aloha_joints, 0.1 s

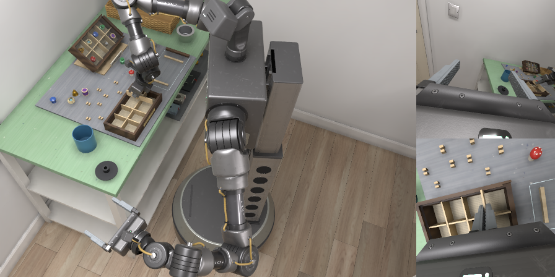R joints 102 8 -128 132 -73 -28 54, 433 -177 78, 36 -14 -92, -37 -93 0, 3. L joints -17 41 59 123 -64 17 -111, 419 473 285, 85 -52 -7, -52 -85 7, 110. Torso joints 753. Base. Camera 145 936 1401, -2 -56 -83, -100 -3 4
[-0.292, 0.724, 1.035, 2.145, -1.113, 0.301, -1.940, 1.00, 1.786, 0.137, -2.227, 2.300, -1.275, -0.482, 0.935, 0.03, 0.753, 0.000, 0.000, 0.000]

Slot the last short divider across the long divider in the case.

[-0.292, 0.724, 1.035, 2.145, -1.113, 0.301, -1.940, 1.00, 1.784, 0.139, -2.229, 2.301, -1.275, -0.486, 0.936, 0.00, 0.753, 0.000, 0.000, 0.000]
